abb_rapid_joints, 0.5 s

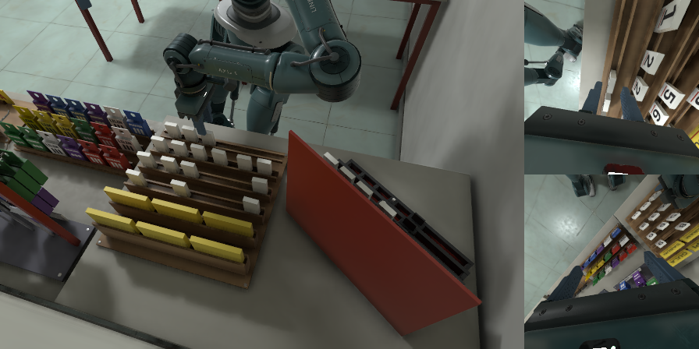R joints 114 9 -89 85 -67 97 -103, 416 25 374, 0 0 -100, 0 100 0, 110. L joints 47 64 -68 130 66 -88 5, 315 243 84, -2 0 -100, 85 53 -1, 34. Torso joints 445. Base. Camera 548 776 695, -33 -44 -84, -76 65 -4
T_ROB_R: MoveAbsJ [114.1,9.4,-88.9,84.9,-66.7,96.9,-102.8], vmax, fine, tool0;
T_ROB_R: g_MoveTo 110.0;
T_ROB_L: MoveAbsJ [46.6,64.3,-68.4,130.0,65.6,-88.0,5.0], vmax, fine, tool0;
T_ROB_L: g_MoveTo 33.9;
Set_torso [444.8];
Set_base [0.0,0.0,0.0];

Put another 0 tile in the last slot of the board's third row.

T_ROB_L: MoveAbsJ [45.5,63.5,-69.2,128.9,63.8,-86.7,4.8], vmax, fine, tool0;
Set_base [0.0,-0.1,0.0];
